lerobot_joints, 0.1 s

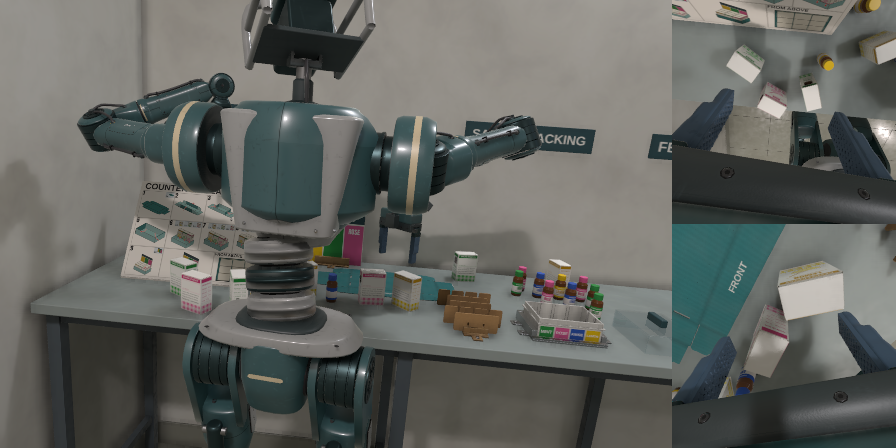R joints 108 44 -124 114 -86 65 -76, 406 -188 146, 0 0 -100, -62 -79 0, 97. L joints 92 71 -61 127 110 -113 60, 317 289 344, -1 -1 -100, -1 -100 1, 90. Torso joints 489. Base. Camera -826 -229 482, 96 17 -21, 19 -98 7
{"right_j1.pos": 108.2, "right_j2.pos": 43.5, "right_j3.pos": -124.0, "right_j4.pos": 114.4, "right_j5.pos": -86.0, "right_j6.pos": 65.5, "right_j7.pos": -75.7, "right_grip.pos": 88, "left_j1.pos": 91.7, "left_j2.pos": 71.4, "left_j3.pos": -61.4, "left_j4.pos": 126.9, "left_j5.pos": 110.4, "left_j6.pos": -113.0, "left_j7.pos": 59.7, "left_grip.pos": 82, "t1.pos": 488.5, "forward.pos": 0.0, "left.pos": 0.0, "turn_left.pos": 0.0}

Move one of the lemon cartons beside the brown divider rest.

{"right_j1.pos": 108.7, "right_j2.pos": 45.3, "right_j3.pos": -124.4, "right_j4.pos": 115.4, "right_j5.pos": -86.4, "right_j6.pos": 65.8, "right_j7.pos": -76.5, "right_grip.pos": 88, "left_j1.pos": 91.7, "left_j2.pos": 71.4, "left_j3.pos": -61.4, "left_j4.pos": 127.0, "left_j5.pos": 110.5, "left_j6.pos": -113.0, "left_j7.pos": 59.8, "left_grip.pos": 82, "t1.pos": 488.5, "forward.pos": 0.1, "left.pos": 0.2, "turn_left.pos": 0.0}
